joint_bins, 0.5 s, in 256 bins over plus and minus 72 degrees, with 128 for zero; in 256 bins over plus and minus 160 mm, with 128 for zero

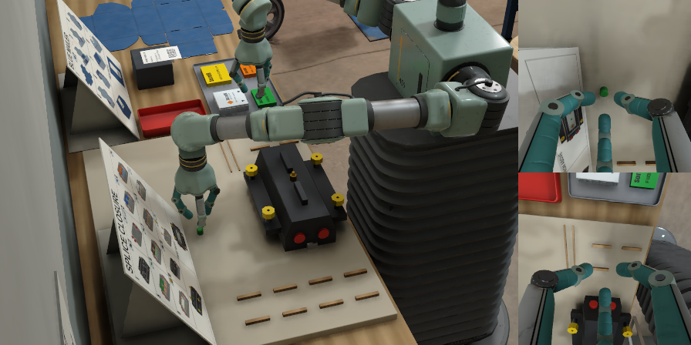R joints 99 50 -87 118 -120 119 52, 430 -235 167, 0 0 -100, -91 42 0, 36, tips 0 -26 146, 23 13 146, -22 14 147. L joints 100 5 -125 44 -84 89 -145, 654 105 76, -1 0 -100, -87 -49 1, 30, tips 0 23 147, 19 -12 147, -20 -12 146. Torso joints 322. Base. Camera 845 1470 1291, -19 -76 -62, -97 26 -2

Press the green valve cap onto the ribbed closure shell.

128 128 128 128 128 128 128 65 128 128 128 128 128 128 128 128 128 127 127 128 127 128 127 129 54 128 128 128 128 128 128 128 128 128 128 128 128 128
